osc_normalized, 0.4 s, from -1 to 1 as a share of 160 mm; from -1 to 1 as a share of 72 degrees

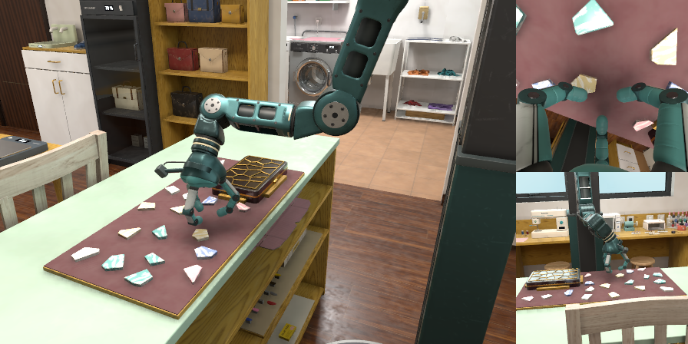R 421 127 45, 0 -1 -100, 2 -100 1, 48, tips 0 -32 137, 28 16 136, -28 16 136. Base. Camera -40 799 506, 40 -83 -40, -90 -44 0

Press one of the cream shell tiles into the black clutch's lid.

[0.002, 0.085, -0.071, 0.006, 0.000, -0.162, 0.36, 0.000, 0.000, 0.000, 0.000, 0.000, 0.000, 0.000, 0.000, 0.000, 0.000, 0.000, 0.000]
